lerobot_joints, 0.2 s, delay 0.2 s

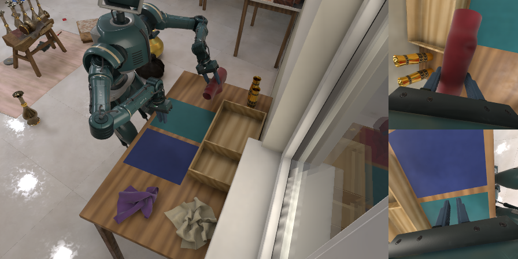R joints 78 63 -87 142 71 -89 -7, 319 -210 120, 17 -2 -99, -98 8 -17, 16. L joints 72 43 -77 121 51 -86 160, 475 131 147, 50 -5 -86, -86 8 -50, 52. Torso joints 369. Base. Camera 702 -1025 1102, -17 63 -76, 94 33 6
{"right_j1.pos": 77.9, "right_j2.pos": 63.0, "right_j3.pos": -87.1, "right_j4.pos": 141.7, "right_j5.pos": 70.5, "right_j6.pos": -88.6, "right_j7.pos": -6.7, "right_grip.pos": 14, "left_j1.pos": 72.1, "left_j2.pos": 43.1, "left_j3.pos": -77.3, "left_j4.pos": 121.3, "left_j5.pos": 50.5, "left_j6.pos": -86.2, "left_j7.pos": 160.0, "left_grip.pos": 47, "t1.pos": 368.9, "forward.pos": 0.0, "left.pos": 0.0, "turn_left.pos": 0.0}

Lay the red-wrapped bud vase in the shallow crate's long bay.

{"right_j1.pos": 77.9, "right_j2.pos": 62.9, "right_j3.pos": -87.1, "right_j4.pos": 141.7, "right_j5.pos": 70.5, "right_j6.pos": -88.6, "right_j7.pos": -6.6, "right_grip.pos": 14, "left_j1.pos": 72.1, "left_j2.pos": 43.2, "left_j3.pos": -77.3, "left_j4.pos": 121.5, "left_j5.pos": 50.5, "left_j6.pos": -86.3, "left_j7.pos": 160.1, "left_grip.pos": 41, "t1.pos": 369.0, "forward.pos": 3.4, "left.pos": -16.8, "turn_left.pos": -0.3}
